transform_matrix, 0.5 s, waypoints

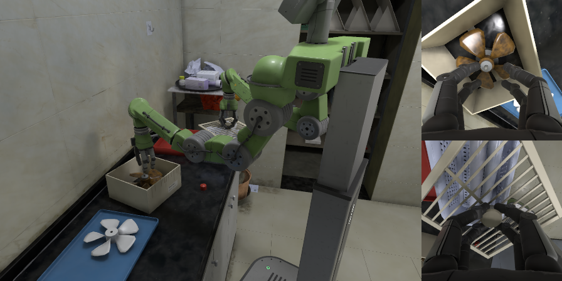R 506 -273 196, 0 0 -100, -87 -50 0, 6, tips 20 -10 145, 18 12 145, -18 8 145, -18 -10 145. L 621 210 150, -2 -1 -100, -92 39 2, 39, tips 18 27 147, 18 -28 147, -18 -27 147, -18 27 147. Base. Camera -236 938 788, 52 -74 -43, -82 -58 0
right matrix: 0.498 -0.867 -0.002 0.506 -0.867 -0.498 0.002 -0.273 -0.003 0.001 -1.000 0.196; gripper: 0.006; thumb: 0.020 -0.010 0.145; index: 0.018 0.012 0.145; middle: -0.018 0.008 0.145; ring: -0.018 -0.010 0.145
left matrix: -0.389 -0.921 -0.020 0.621 -0.921 0.389 -0.005 0.210 0.013 0.017 -1.000 0.150; gripper: 0.039; thumb: 0.018 0.027 0.147; index: 0.018 -0.028 0.147; middle: -0.018 -0.027 0.147; ring: -0.018 0.027 0.147
base: 0.000 0.000 0.000

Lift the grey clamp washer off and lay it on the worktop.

right matrix: 0.498 -0.867 -0.004 0.506 -0.867 -0.498 0.002 -0.273 -0.004 0.002 -1.000 0.196; gripper: 0.000; thumb: 0.015 0.014 0.131; index: 0.023 -0.029 0.114; middle: -0.013 -0.028 0.117; ring: -0.013 0.025 0.123
left matrix: -0.388 -0.922 -0.002 0.643 -0.922 0.388 0.001 0.228 0.000 0.002 -1.000 0.135; thumb: 0.018 0.028 0.147
